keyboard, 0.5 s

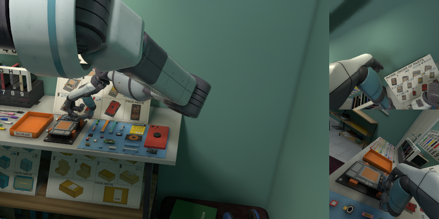R -299 674 1313, -1 100 1, -98 -1 21, 5, tips 24 39 133, 27 76 133, 9 54 92. L -343 199 1366, 0 100 0, -2 0 -100, 119, tips 22 14 152, 30 -130 154, 6 -130 154. Camera 707, 3 42 91, 100 -7 0

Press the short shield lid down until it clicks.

R> d1 r22 w4 index 0 1 1
